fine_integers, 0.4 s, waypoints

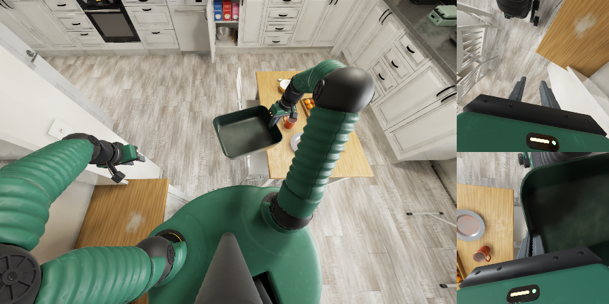R 445 -377 994, 0 17 -99, -1 99 17, 4. L 413 264 1086, 26 0 -96, 0 100 0, 35. Base. Camera 86 -21 1662, 39 -13 -91, -31 -95 0
44529,-37743,99376,-96,31266,2646,387,41260,26364,108554,58,28760,40,3500,0,0,0

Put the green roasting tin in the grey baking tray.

44737,-37606,99534,-64,31246,3238,2,41508,26404,108450,55,28788,23,3500,6365,107,92
